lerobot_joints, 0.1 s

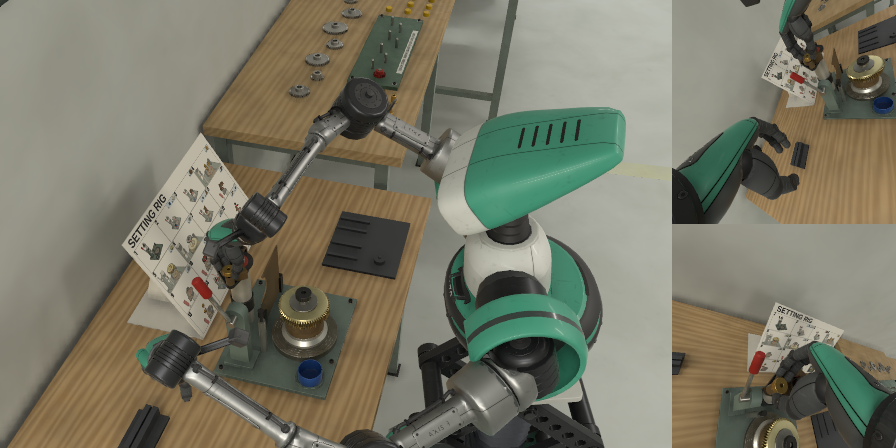R joints 127 18 -109 88 84 -95 110, 552 -62 310, 0 0 -100, 70 -71 0, 23, tips 14 27 124, 23 66 125, 6 65 126, -10 42 56, -22 42 51. L joints 79 35 -36 71 82 -95 -37, 601 204 311, 0 0 -100, -43 90 0, 40, tips 15 -20 125, 24 -74 126, 7 -75 125, -10 -40 66, -21 -39 60. Torso joints 241. Base. Camera 350 922 1321, 0 -74 -67, -100 0 1
{"right_j1.pos": 127.0, "right_j2.pos": 17.5, "right_j3.pos": -108.9, "right_j4.pos": 88.4, "right_j5.pos": 83.7, "right_j6.pos": -95.4, "right_j7.pos": 110.2, "right_grip.pos": 24, "right_thumb_x.pos": 13.7, "right_thumb_y.pos": 27.4, "right_thumb_z.pos": 124.5, "right_index_x.pos": 23.4, "right_index_y.pos": 65.6, "right_index_z.pos": 124.7, "right_middle_x.pos": 5.6, "right_middle_y.pos": 65.1, "right_middle_z.pos": 125.6, "right_ring_x.pos": -9.8, "right_ring_y.pos": 41.8, "right_ring_z.pos": 56.2, "right_little_x.pos": -21.9, "right_little_y.pos": 42.0, "right_little_z.pos": 50.8, "left_j1.pos": 78.9, "left_j2.pos": 34.5, "left_j3.pos": -35.9, "left_j4.pos": 71.0, "left_j5.pos": 82.2, "left_j6.pos": -94.6, "left_j7.pos": -37.3, "left_grip.pos": 41, "left_thumb_x.pos": 15.1, "left_thumb_y.pos": -19.7, "left_thumb_z.pos": 124.8, "left_index_x.pos": 23.7, "left_index_y.pos": -74.5, "left_index_z.pos": 125.6, "left_middle_x.pos": 6.6, "left_middle_y.pos": -74.5, "left_middle_z.pos": 125.4, "left_ring_x.pos": -9.7, "left_ring_y.pos": -40.2, "left_ring_z.pos": 65.8, "left_little_x.pos": -21.2, "left_little_y.pos": -38.6, "left_little_z.pos": 59.5, "t1.pos": 241.1, "forward.pos": 0.0, "left.pos": 0.0, "turn_left.pos": 0.0}

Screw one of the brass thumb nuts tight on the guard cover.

{"right_j1.pos": 127.3, "right_j2.pos": 28.4, "right_j3.pos": -107.2, "right_j4.pos": 99.1, "right_j5.pos": 78.3, "right_j6.pos": -80.0, "right_j7.pos": 86.6, "right_grip.pos": 24, "right_thumb_x.pos": 13.4, "right_thumb_y.pos": 27.6, "right_thumb_z.pos": 124.3, "right_index_x.pos": 23.4, "right_index_y.pos": 64.6, "right_index_z.pos": 124.7, "right_middle_x.pos": 5.6, "right_middle_y.pos": 65.4, "right_middle_z.pos": 125.6, "right_ring_x.pos": -9.9, "right_ring_y.pos": 41.8, "right_ring_z.pos": 56.1, "right_little_x.pos": -21.5, "right_little_y.pos": 42.0, "right_little_z.pos": 50.7, "left_j1.pos": 79.1, "left_j2.pos": 34.5, "left_j3.pos": -35.9, "left_j4.pos": 70.8, "left_j5.pos": 82.2, "left_j6.pos": -94.7, "left_j7.pos": -37.4, "left_grip.pos": 41, "left_thumb_x.pos": 15.2, "left_thumb_y.pos": -19.8, "left_thumb_z.pos": 124.8, "left_index_x.pos": 23.7, "left_index_y.pos": -74.4, "left_index_z.pos": 125.7, "left_middle_x.pos": 6.6, "left_middle_y.pos": -75.0, "left_middle_z.pos": 125.6, "left_ring_x.pos": -9.8, "left_ring_y.pos": -40.3, "left_ring_z.pos": 65.9, "left_little_x.pos": -21.0, "left_little_y.pos": -38.6, "left_little_z.pos": 59.5, "t1.pos": 240.0, "forward.pos": 0.0, "left.pos": -0.1, "turn_left.pos": 0.0}
